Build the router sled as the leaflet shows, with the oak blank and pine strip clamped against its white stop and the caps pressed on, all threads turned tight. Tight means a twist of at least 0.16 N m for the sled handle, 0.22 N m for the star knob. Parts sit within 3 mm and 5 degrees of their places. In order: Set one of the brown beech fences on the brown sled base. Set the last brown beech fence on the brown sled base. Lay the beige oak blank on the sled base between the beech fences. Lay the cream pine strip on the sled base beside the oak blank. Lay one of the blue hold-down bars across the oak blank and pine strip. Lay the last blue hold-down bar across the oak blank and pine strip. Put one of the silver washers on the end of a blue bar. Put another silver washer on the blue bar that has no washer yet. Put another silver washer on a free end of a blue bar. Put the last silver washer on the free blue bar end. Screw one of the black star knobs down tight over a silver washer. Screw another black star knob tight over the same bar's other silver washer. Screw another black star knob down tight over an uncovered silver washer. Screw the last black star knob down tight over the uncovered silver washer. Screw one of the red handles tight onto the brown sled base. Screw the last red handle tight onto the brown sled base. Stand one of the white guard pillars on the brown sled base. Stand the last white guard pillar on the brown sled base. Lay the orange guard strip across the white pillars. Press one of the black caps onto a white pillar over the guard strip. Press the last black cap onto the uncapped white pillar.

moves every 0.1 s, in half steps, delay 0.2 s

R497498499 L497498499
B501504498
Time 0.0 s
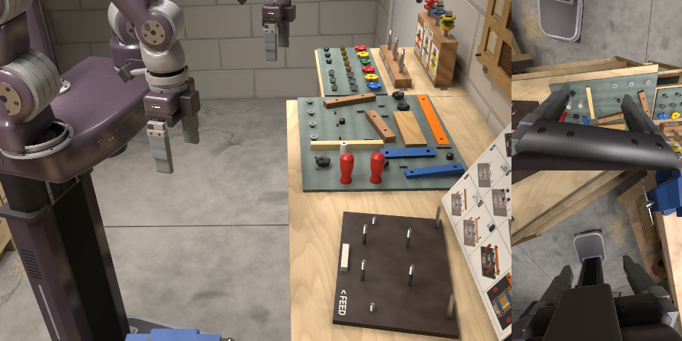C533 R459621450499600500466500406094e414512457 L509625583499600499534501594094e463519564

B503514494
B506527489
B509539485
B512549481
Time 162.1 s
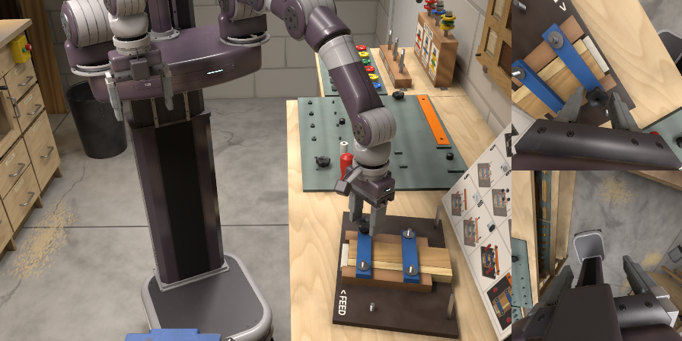C533 R437621496499600501408500462094e410514536 L548678467499600501428499570049e524580517

L498498501500406500500
L499498503499428498500
L499498503499460498500
L498496501500488500460
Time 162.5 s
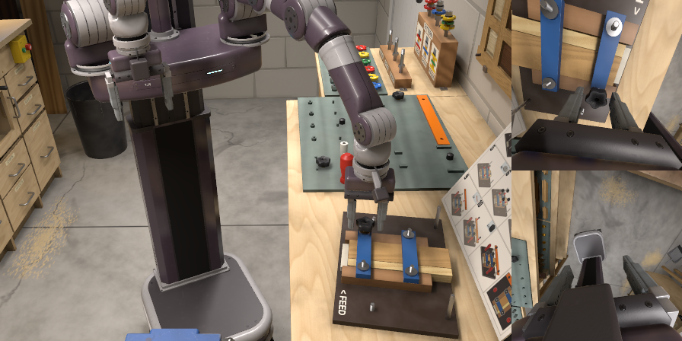C533 R437621496499600501408500462094e410514536 L548678467499600501400499502049e524580517

L498496501500498500460
L499498503500500500465
hold
hold
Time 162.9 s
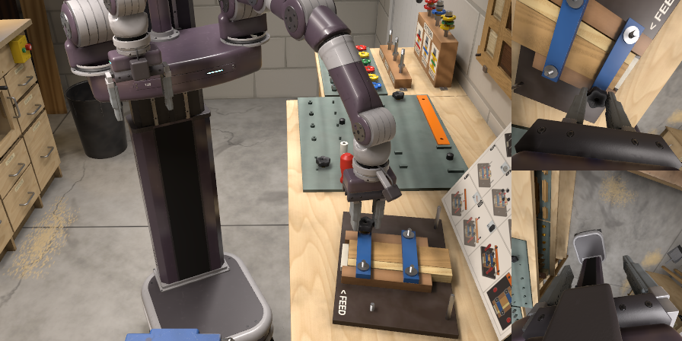C533 R437621496499600501408500462094e410514536 L548678467499600501400500490035e524580517

hold
L498500501500530500500
L498500501500560500500
L499500503500586500500
L499500503500604500500
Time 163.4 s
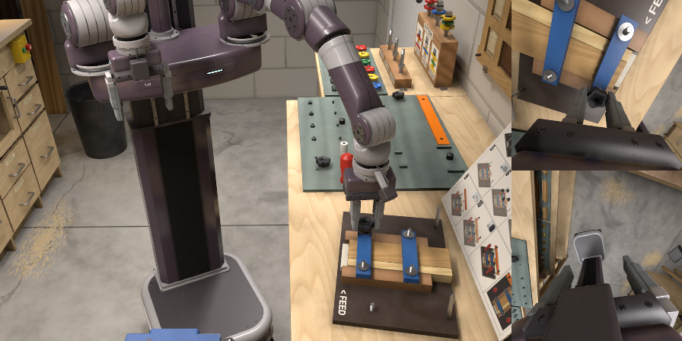C533 R437621496499600501408500462094e410514536 L548678467500600501401500512035e524580517

L499500503500612500500
L499500503500612500500
L499500503501614502500
L499500503501612502500
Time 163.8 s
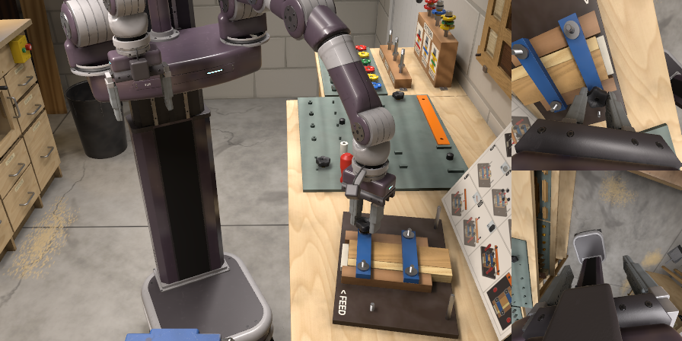C533 R437621496499600501408500462094e410514536 L548678467500600501441499581035e523579517

L499500503501612502500
L500500500501614502500
L500500500500612500500
L500500500500612500500
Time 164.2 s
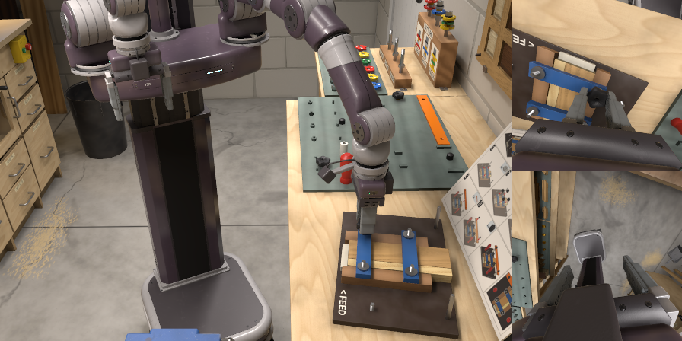C533 R437621496499600501408500462094e410514536 L548678467500600500523500597035e524580517

L500500500502612499500
L500500500502612499500
L500500500502612499500
L500500500502614499500
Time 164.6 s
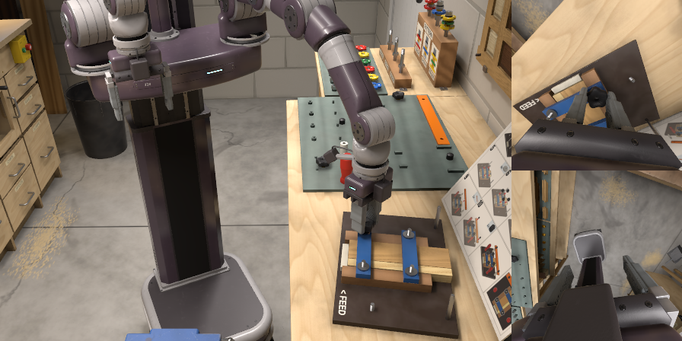C533 R437621496499600501408500462094e410514536 L548678467499600500588500547035e524580517

L500500500502612499500
L498500501500612500500
L498500501500614500500
L498500501502614499500
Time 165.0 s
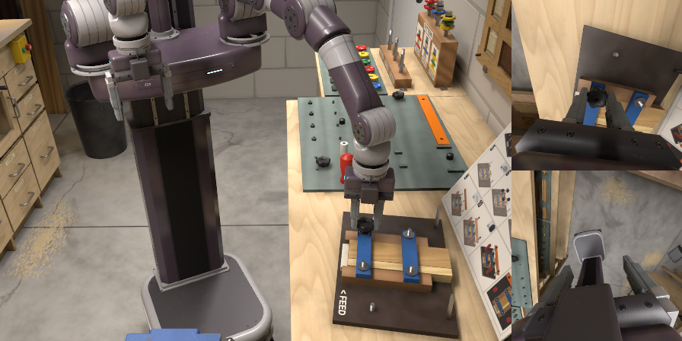C533 R437621496499600501408500462094e410514536 L548678467499600500593501464035e524580517

L498500501500612500500
L498500501500614500500
L498500501500614500500
L498500501500612500500
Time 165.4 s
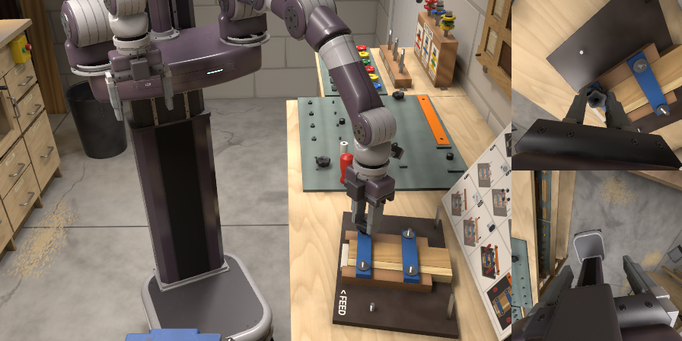C533 R437621496499600501408500462094e410514536 L549678467499600501534501406035e524580517

L498500501500612500500
L498500501500610500500
L498500501500596500500
L498500501500572500500
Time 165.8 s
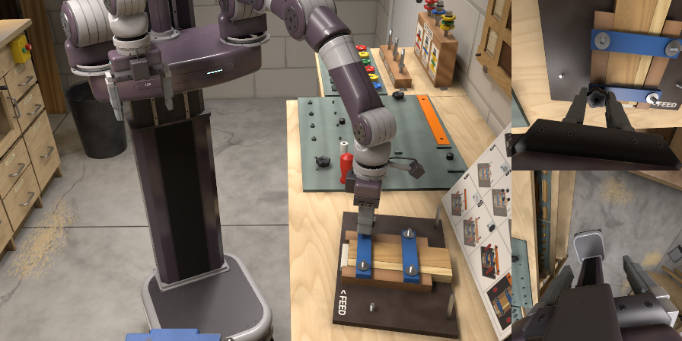C533 R437621496499600501408500462094e410514536 L548678467499600501451500413035e524580517

L498500501500540500500
hold
L498500501500502500500
hold
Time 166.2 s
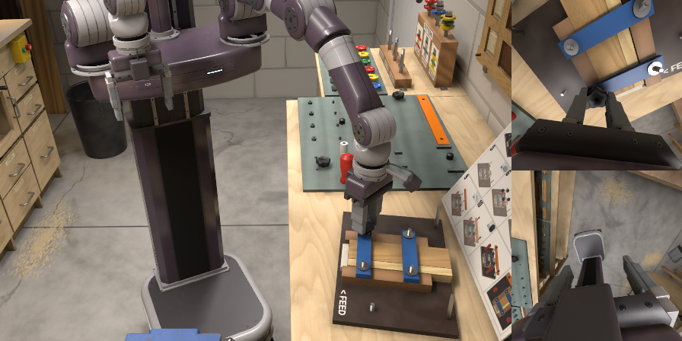C533 R437621496499600501408500462094e410514536 L548678467499600501425500434035e524580517

hold
L498500501500498500514
hold
hold
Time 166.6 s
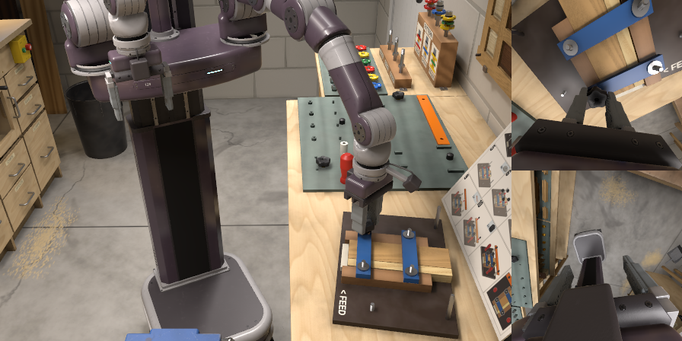C533 R437621496499600501408500462094e410514536 L548679467499600501425500434049e524580517

hold
L497498504500496500500
L497496504500472500500
L499496503499442498500
